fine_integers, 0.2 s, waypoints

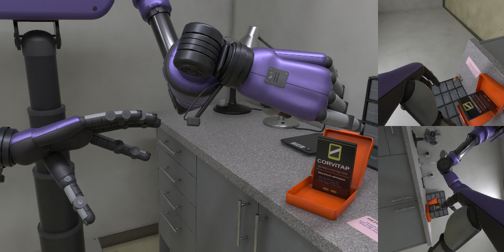R 568 114 101, 56 61 -56, -36 79 49, 168, tips 26 -19 216, 37 183 218, 8 261 185, -30 248 177, -65 213 153. L 750 552 253, -32 83 -46, -93 -36 0, 96, tips 26 2 218, 26 -165 220, 11 -76 130, -17 -70 116, -38 -68 104. Camera 1313 -47 468, -87 41 -29, 43 90 0
56789,11375,10078,-2075,22807,8104,16800,2643,-1892,21599,3686,18273,21818,764,26130,18526,-2968,24806,17680,-6519,21313,15251,75001,55167,25301,-18711,12870,11478,9625,2607,201,21769,2566,-16516,21955,1103,-7571,12953,-1723,-7019,11556,-3759,-6787,10378

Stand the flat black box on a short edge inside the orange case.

56799,11408,10081,-2076,22809,8107,16800,2613,-1849,21619,3689,18233,21832,764,26127,18528,-2970,24814,17672,-6527,21322,15256,74999,55330,25235,-18683,12772,11570,9678,2612,266,21769,2568,-16538,21953,1104,-7629,12888,-1789,-7040,11537,-3725,-6792,10392
